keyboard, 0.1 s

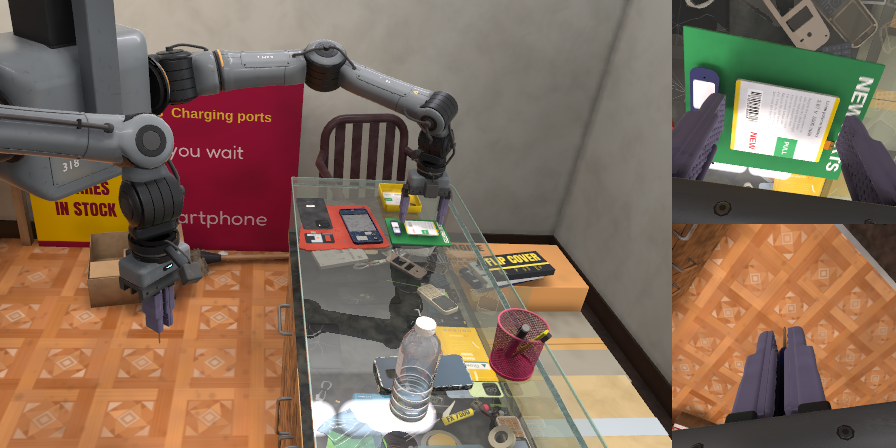R -214 614 730, 0 100 -1, -54 0 -84, 9. L 282 725 1324, 0 100 0, 100 0 8, 85. Base. Camera 1723, 5 50 87, 100 -9 0

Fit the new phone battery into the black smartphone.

R> x9 L> f1
